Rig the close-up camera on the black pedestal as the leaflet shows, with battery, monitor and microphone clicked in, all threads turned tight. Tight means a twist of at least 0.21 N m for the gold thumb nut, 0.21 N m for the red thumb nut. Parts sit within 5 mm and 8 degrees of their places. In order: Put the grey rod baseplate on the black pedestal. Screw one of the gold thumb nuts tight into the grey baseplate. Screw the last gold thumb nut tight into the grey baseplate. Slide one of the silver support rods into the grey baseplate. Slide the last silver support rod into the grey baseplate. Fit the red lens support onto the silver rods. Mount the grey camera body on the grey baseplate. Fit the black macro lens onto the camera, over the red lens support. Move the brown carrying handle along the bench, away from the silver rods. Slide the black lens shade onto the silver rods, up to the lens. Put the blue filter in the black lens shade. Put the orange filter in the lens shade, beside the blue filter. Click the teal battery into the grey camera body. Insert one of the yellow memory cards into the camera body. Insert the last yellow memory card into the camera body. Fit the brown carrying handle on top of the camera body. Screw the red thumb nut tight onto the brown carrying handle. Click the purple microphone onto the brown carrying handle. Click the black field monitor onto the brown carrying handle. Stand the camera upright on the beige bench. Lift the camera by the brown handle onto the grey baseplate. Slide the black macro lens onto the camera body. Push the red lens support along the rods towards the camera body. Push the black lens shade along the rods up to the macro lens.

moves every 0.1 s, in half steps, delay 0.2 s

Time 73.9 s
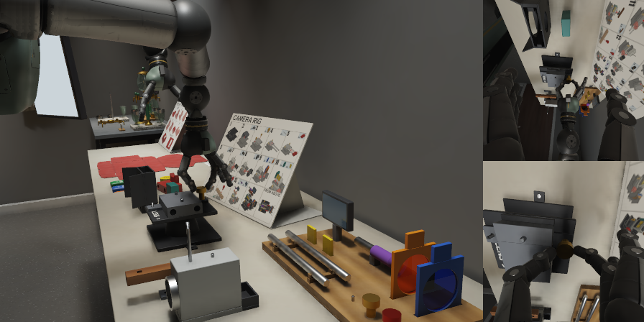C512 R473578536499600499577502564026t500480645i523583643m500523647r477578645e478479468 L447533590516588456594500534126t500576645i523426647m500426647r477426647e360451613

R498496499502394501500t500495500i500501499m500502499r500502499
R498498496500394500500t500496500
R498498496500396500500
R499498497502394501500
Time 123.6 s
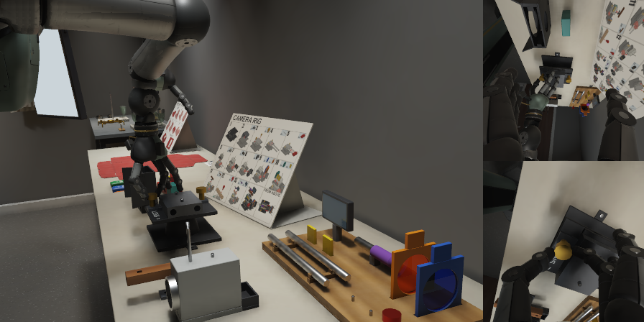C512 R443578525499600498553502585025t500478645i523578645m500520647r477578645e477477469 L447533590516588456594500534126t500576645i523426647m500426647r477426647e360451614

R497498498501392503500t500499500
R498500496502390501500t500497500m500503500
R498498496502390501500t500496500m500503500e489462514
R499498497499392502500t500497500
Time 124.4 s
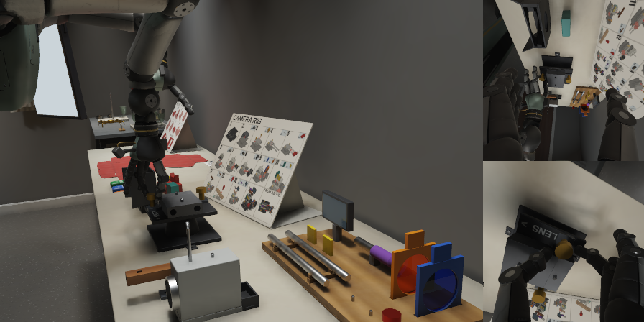C512 R443578525499600498413500549033t500474645i523583643m500524647r477583642e474463474 L447533590516588456594500534126t500576645i523426647m500426647r477426647e361450614

R499498497502392501500i500511491r500511493e499504502
R499500497501394503500i500506495r500509494e499500502
R498500496501392503500i500504496r500507494e500506500
R498498499502392501500i500503498e499500502
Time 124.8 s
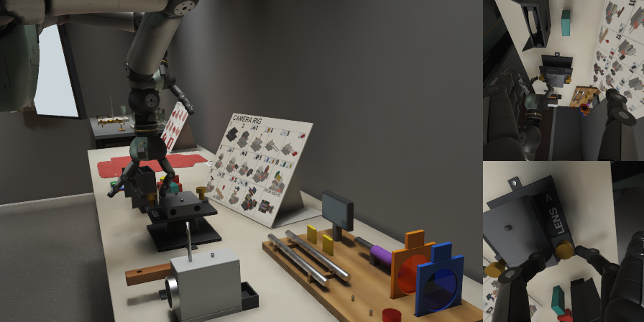C512 R443578525499600498408498461034t500473645i523598633m500525647r477600632e474463473 L447533590516588456594500534126t500576645i523426647m500426647r477426647e361450613

R499498497502390501500i500504496e499500502
R499498497502392501500r500504496e500506500
R498500496501394503500r500504496e499502502
R498498496501392503500i500501499e499500502
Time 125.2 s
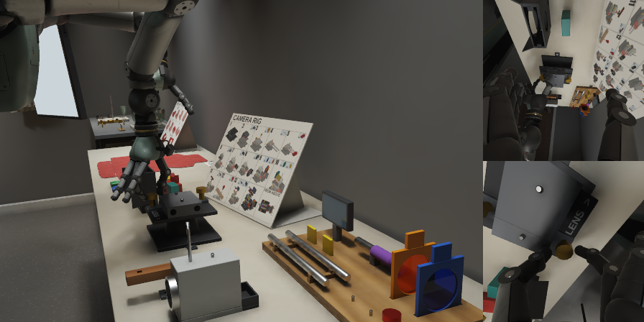C512 R443578525499600498457498410034t500473645i523601630m500525647r477598633e474464473 L447533590516588456594500534126t500576645i523426647m500426647r477426647e360450613

R499498497502392501500e499500502
R499498497502392501500e500506500
R498498499502402501500r500504496e499502502
R498498496500440500500
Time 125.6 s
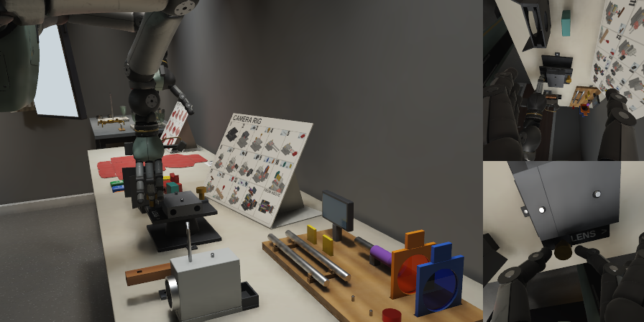C512 R443578525499600498537499407034t500473645i523602629m500525647r477598633e474464473 L447533590516588456594500534126t500576645i523426647m500426647r477426647e360450613

R498498496500478500500
hold
Rr500506494
Rt500502500m500498500r500505496
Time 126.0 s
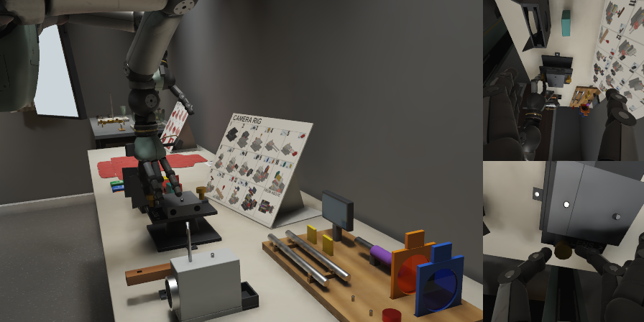C512 R443578525499600498560499420034t500473645i523602629m500525647r477598633e474463474 L447533590516588456594500534126t500576645i523426647m500426647r477426647e361450614

Rt500505500m500495500
Rm500495500
Rt500505500m500495500
R499498497500502500500t500502500m500499500
Rt500504499i500499501m500493498r500499501
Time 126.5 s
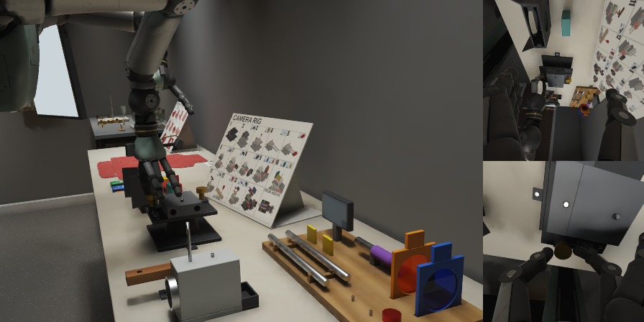C512 R443578525499600498560499420027t500477645i523602629m500521647r477602630e474463473 L447533590516588456594500534126t500576645i523426647m500426647r477426647e361450614

R499500497500510500500t500508497i500495504m500486495r500496503
R499500497501546498500t500511496i500494505m500482493r500493506
R499498497499584497500i500494505
R499498497499604497500t500512496i500494505m500483493r500494505
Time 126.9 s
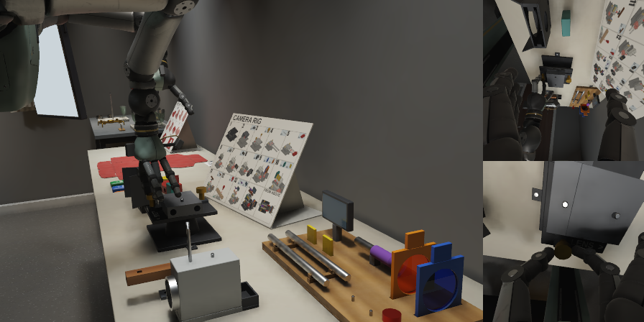C512 R443578525499600498554499416023t500478645i523600631m500519646r477600631e474465473 L447533590516588456594500534126t500576645i523426647m500426647r477426647e361450614

R499498497499608497500i500493505r500494505
R499498497501608498500i500493505r500493505
R499498497501606498500i500493504
R499498497498608499500i500493504
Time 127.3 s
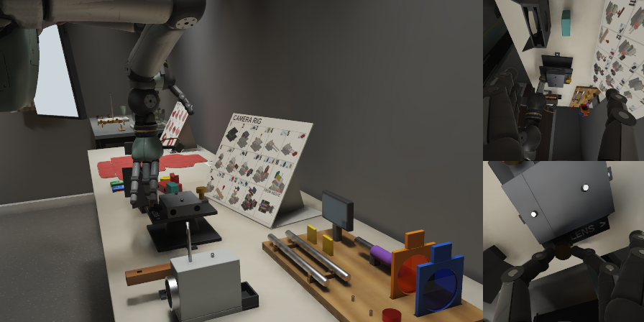C512 R443578525499600498479498402022t500479644i523592637m500518646r477593637e477473470 L447533590516588456594500534126t500576645i523426647m500426647r477426647e361450613

R499498497498606499500i500493504r500497502e499516502
R499498497499608497500i500493504r500497502e497502505
R499496497499608497500i500493504e497498505
R499498497499608497500e498500503
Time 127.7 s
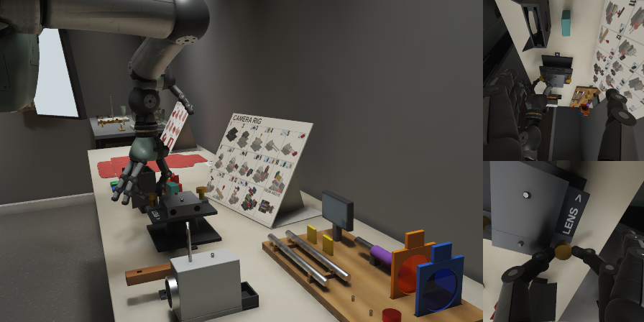C512 R443578525499600498410498456022t500479644i523584642m500519646r477588641e477477469 L447533590516588456594500534126t500576645i523426647m500426647r477426647e360450613

R499498497499606497500e497498505
R499496497499606497500e498500503
R499498497501606498500e499498502
R499496497501606498500e500500500
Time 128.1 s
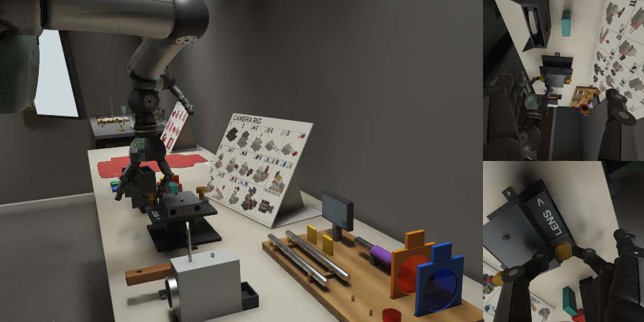C512 R443578525499600498404500526023t500479644i523579645m500519646r477587641e477477469 L447532590516588456594500534126t500576645i523426647m500426647r477426647e360450613

R499498497499608497500e497498505
R499496497498608499500e498498503
R500496496499606497500e498498503
R500498496499606497500e498500503
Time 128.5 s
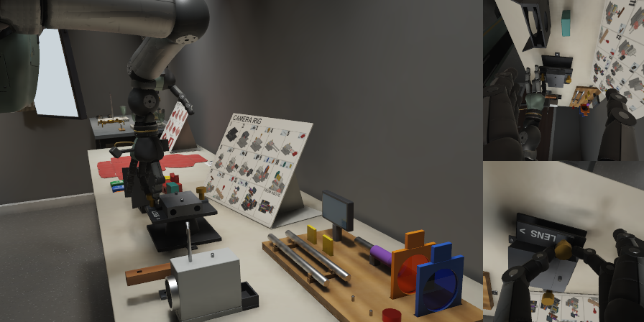C512 R443578525499600498453501588022t500479644i523579645m500519646r477587641e477477469 L447533590516588456594500534126t500576645i523426647m500426647r477426647e360450613

R500496496499606497500
R500496496501608498500e500510500
R500498496501600498500e500498500
R500498496498562499500
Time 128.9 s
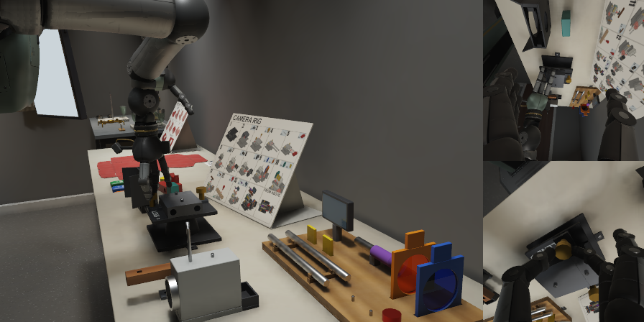C512 R443578525499600498532502595023t500479644i523579645m500519646r477587641e478478468 L447533590516588456594500534126t500576645i523426647m500426647r477426647e360450613

hold
hold
hold
Rt500508498m500486496
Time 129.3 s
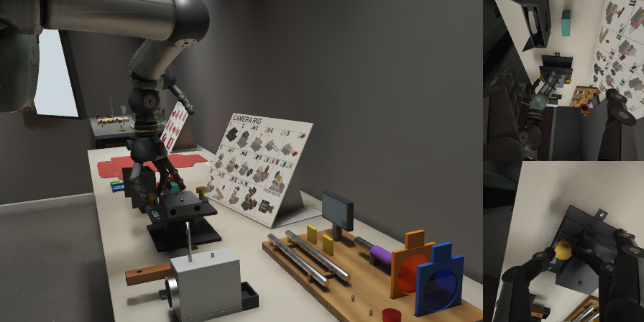C512 R443578525499600498565503576023t500479644i523579645m500519646r477587641e477478469 L447533590516588456594500534126t500576645i523426647m500426647r477426647e360450613

R500496496500492500500t500503499m500495499
R500496496502454501500t500499500m500501500
R499498497502412501500
R499498497502394501500t500499500e492466516
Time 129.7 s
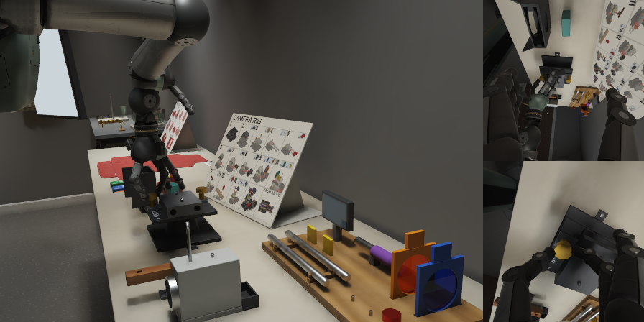C512 R443578525499600498553502585025t500478645i523579645m500520647r477587641e478477469 L447533590516588456594500534126t500576645i523426647m500426647r477426647e361450613

R497498498501394503500m500500499
R497498498501392503500t500497500m500503500
R498498496501392503500
R498498496502392501500i500502499m500503500r500501499e485460517
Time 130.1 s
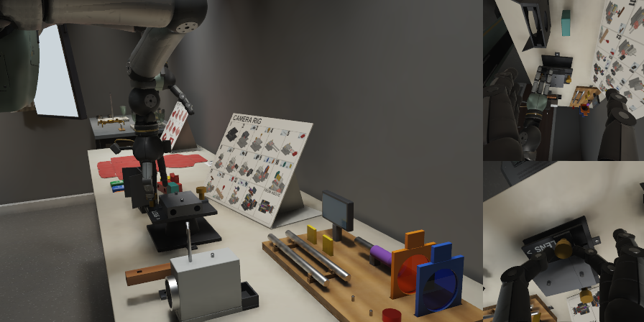C512 R443578525499600498476501597028t500476645i523579645m500522646r477587641e476470471 L447533590516588456594500534126t500576645i523426647m500426647r477426647e361450613

R499498497502390501500i500512493r500508494
R499498497502394501500t500499500i500517490r500509494e493484508
R497498498501394503500i500517489r500511492e499500502
R499500497499392502500i500513491r500509493e498504503
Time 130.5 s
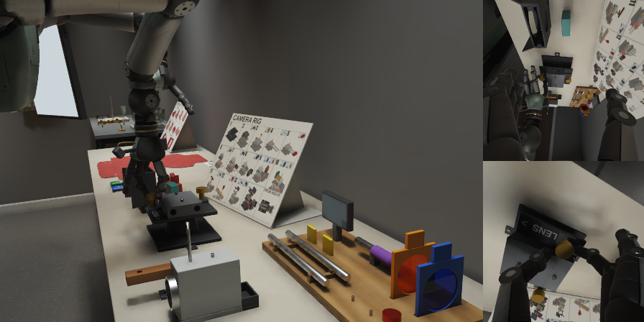C512 R443577525499600498413500548033t500474645i523588640m500524646r477592638e474463473 L447533590516588456594500534126t500576645i523426647m500426647r477426647e361450613

R499500497502392501500i500508493e499504502
R499498497502394501500i500505495e499500502
R499498497502394501500i500503497r500503497e500506500
R499498497501392503500
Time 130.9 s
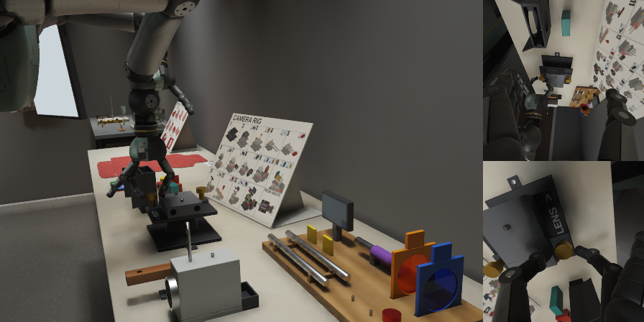C512 R443578525499600498405498469033t500474645i523600631m500525646r477600632e474463473 L447533590516588456594500534126t500576645i523426647m500426647r477426647e361450614

R498498496501394503500r500503498e494498506
R499498497502392501500r500504496e499500502
R499500497502392501500r500503497e499502502
R499498497502392501500e500504500
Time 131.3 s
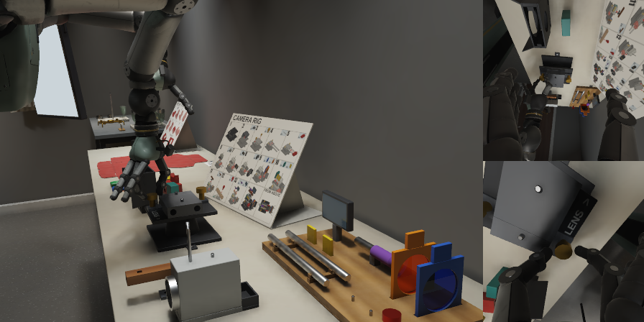C512 R443578525498600498457497410033t500474645i523602629m500525646r477601630e474463473 L447533590516588456594500534126t500576645i523426647m500426647r477426647e361450614

R498498499502392501500e499504502
R499498497502392501500e500506500
R498498496500400500500
R498498496500436500500
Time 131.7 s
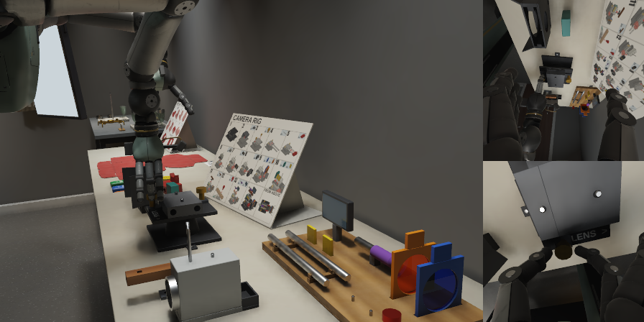C512 R443578525499600498536499407033t500474645i523602629m500525646r477603629e474463473 L447533590516588456594500534126t500576645i523426647m500426647r477426647e360450613

hold
hold
hold
Rt500502500m500499500
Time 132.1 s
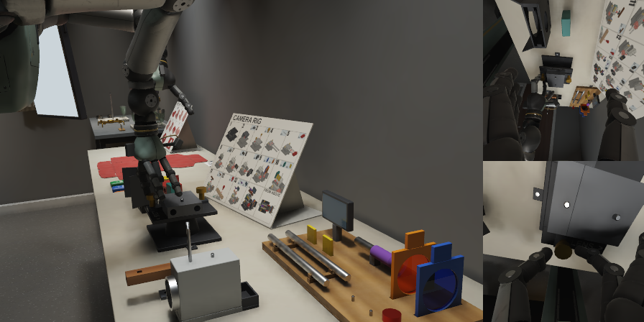C512 R443578525499600498561499421033t500474645i523602629m500525646r477603629e473461474 L447533590516588456594500534126t500576645i523426647m500426647r477426647e360450613

Rt500505500m500496500
hold
R498500496500502500500t500505500m500496500
Rt500500499m500496500
R499498497500508500500t500503499m500497499r500499501
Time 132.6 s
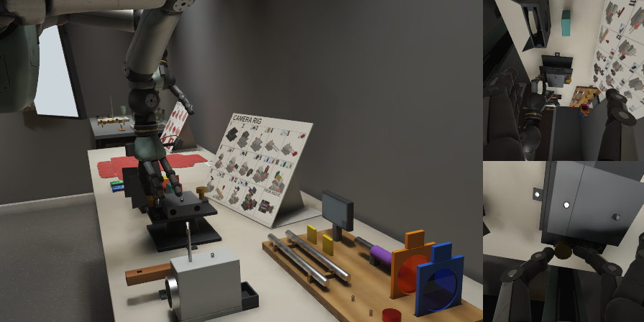C512 R443578525499600498560499420026t500478645i523602629m500521646r477603629e473462474 L447533590516588456594500534126t500576645i523426647m500426647r477426647e360450613

R499498497500546500500t500507498i500497503m500490497r500495504
R499498497501586498500t500512496i500494505m500484494r500494505
R500498496499604497500i500494505r500494505
R499498497498606499500t500512496i500494505m500484494r500494505
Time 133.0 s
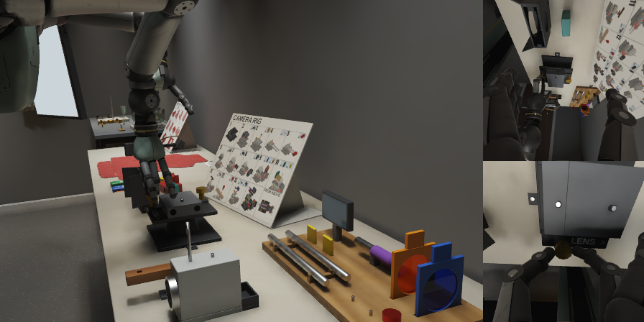C512 R443578525499600498530499405023t500479645i523600631m500519646r477599632e475465472 L447533590516588456594500534126t500576645i523426647m500426647r477426647e360450613

R499498497499606497500i500494505r500494505
R499498497499608497500i500493505m500484494r500493505
R499498497499606497500i500493504r500493504
R499498497499608497500i500493504r500493504
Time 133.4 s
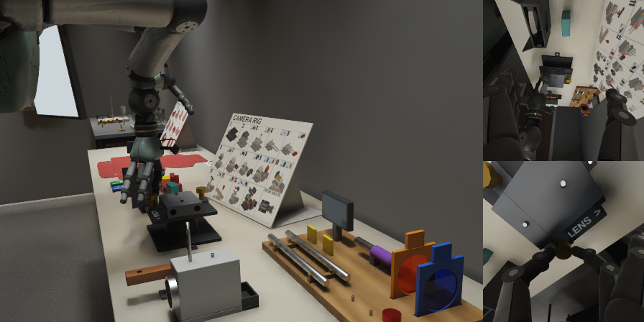C512 R443578525499600498452498412023t500479644i523593637m500519646r477592637e477473470 L447533590516588456594500534126t500576645i523426647m500426647r477426647e360450613

R499498497499608497500i500493504r500493504e500510496
R499498497499606497500i500493504r500493504e498502503
R499498497499606497500i500493504r500493504e498494503
R499498497501606498500i500494503m500483494e500500500
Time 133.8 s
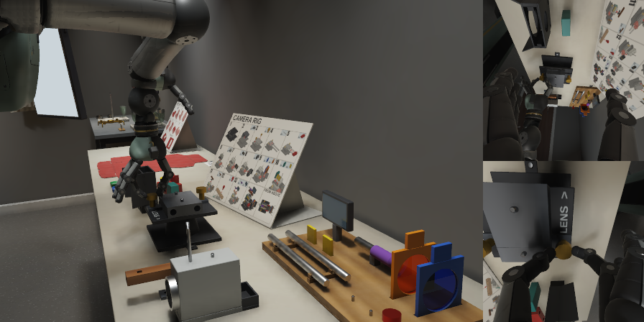C512 R443578525499600498403499476022t500480644i523584642m500520646r477584642e477477469 L447533590516588456594500534126t500576645i523426647m500426647r477426647e361450613

R499498497501608498500e499494502
R499498497498608499500e498502503
R499498497498608499500e497498505
R499498497499608497500e499504502
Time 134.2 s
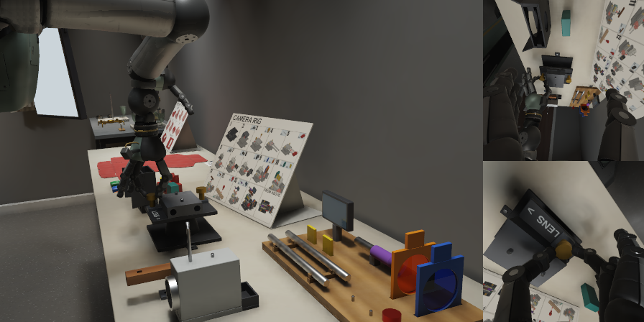C512 R443578525499600498415500553023t500480644i523579645m500520646r477579645e477477469 L447533590516588456594500534126t500576645i523426647m500426647r477426647e361450613

R499498497499608497500e498496503
R499498497501608498500e500500500
R499498497499608497500e498498503
R499498497499608497500e498502503
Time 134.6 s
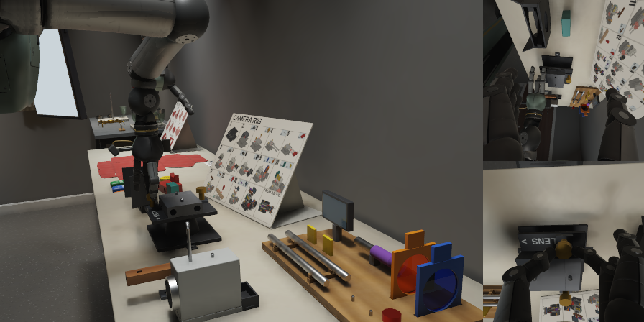C512 R443578525499600498491502600022t500480644i523579645m500520646r477579645e477477469 L447533590516588456594500534126t500576645i523426647m500426647r477426647e360450613

R499498497499606497500
R500498496501600498500
R500500496500564500500
hold
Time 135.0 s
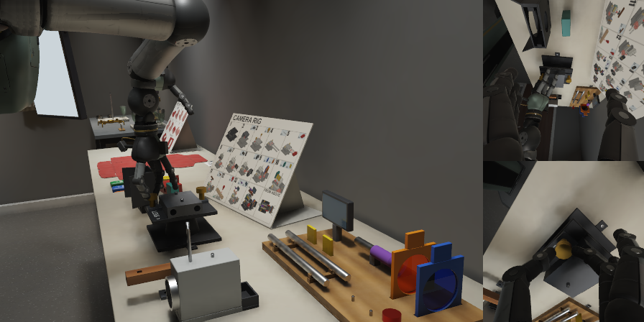C512 R443578525499600498556502583022t500480644i523579645m500519646r477579645e478480468 L447533590516588456594500534126t500576645i523426647m500426647r477426647e360451613

hold
hold
Rt500505498m500491497
R500498496500492500500t500501500m500499500
R500498496500456500500t500499500m500501500
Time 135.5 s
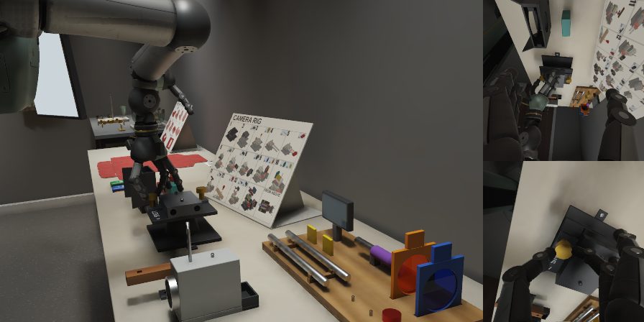C512 R443578525498600498564503577023t500479645i523579645m500520646r477579645e478481467 L447533590516588456594500534126t500576645i523426647m500426647r477426647e360451613

R499498497500416500500e494470513
R499500497502398501500t500499500m500501500
R497498498501398503500t500499500
R497498498501396503500t500497500m500503500e492466514
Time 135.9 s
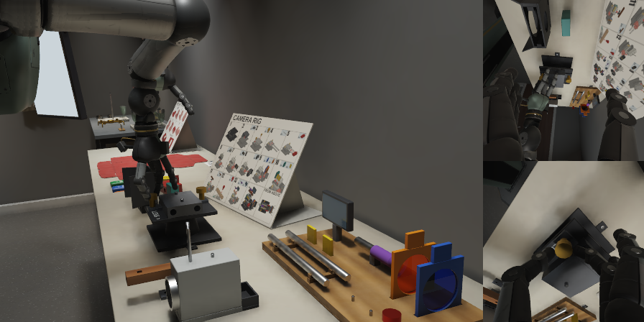C512 R443578525499600498518502598026t500478645i523579645m500522647r477579645e477476469 L447533590516588456594500534126t500576645i523426647m500426647r477426647e360451613

R498498496501396503500
R499498497502396501500
R499500497502398501500t500498500i500512494r500511494
R499498497501396503500i500514492r500514492e486466515
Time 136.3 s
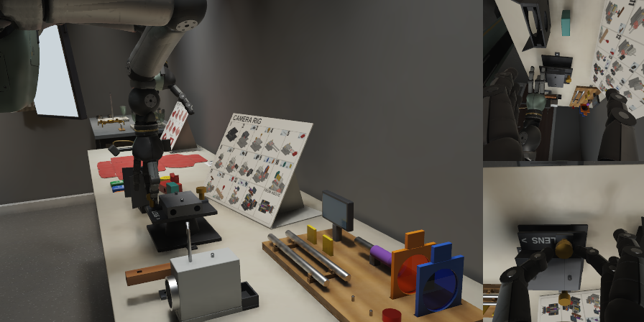C512 R443578525499600498435501576032t500475645i523579645m500524647r477579645e476469471 L447533590516588456594500534126t500576645i523426647m500426647r477426647e360450613

R499498497501398503500i500517489r500514492
R499498497502396501500t500499500i500513490r500511492e493484508
R497498498502396501500i500510492r500508494e498496503
R499498497501396503500e499502502
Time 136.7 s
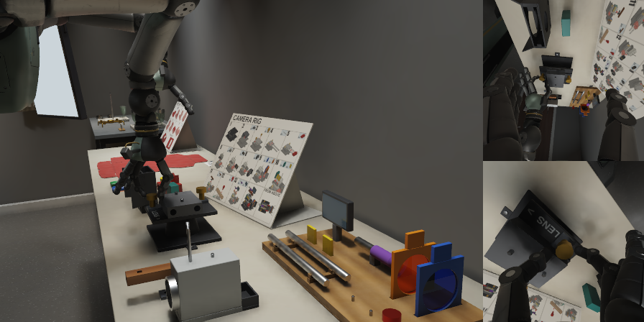C512 R443578525499600498402499518033t500474645i523596635m500524647r477595636e474463473 L447533590516588456594500534126t500576645i523426647m500426647r477426647e360450613

R499498497501398503500i500504497e500506500
R499498497502398501500r500504496e499500502
R499498497502404501500r500504496e494500506
R499500497500442500500
